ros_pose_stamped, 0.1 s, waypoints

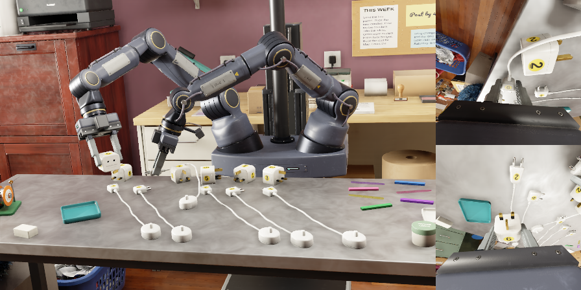R 614 -381 118, 34 36 -87, -73 69 0, 49. L 440 -316 34, 17 -39 -91, 92 39 0, 31. Camera 1940 282 526, -93 -25 -26, -24 97 -7
right_pose: {position: {x: 0.6135, y: -0.3813, z: 0.1176}, orientation: {x: -0.382, y: 0.888, z: 0.103, w: 0.235}}
right_gripper: {position: 0.0493}
left_pose: {position: {x: 0.4403, y: -0.3162, z: 0.0341}, orientation: {x: 0.538, y: 0.814, z: -0.120, w: 0.181}}
left_gripper: {position: 0.0309}

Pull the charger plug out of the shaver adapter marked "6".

right_pose: {position: {x: 0.6858, y: -0.4053, z: 0.1083}, orientation: {x: -0.170, y: 0.951, z: 0.047, w: 0.255}}
right_gripper: {position: 0.0393}
left_pose: {position: {x: 0.4395, y: -0.3166, z: 0.0160}, orientation: {x: 0.538, y: 0.814, z: -0.120, w: 0.183}}
left_gripper: {position: 0.0000}
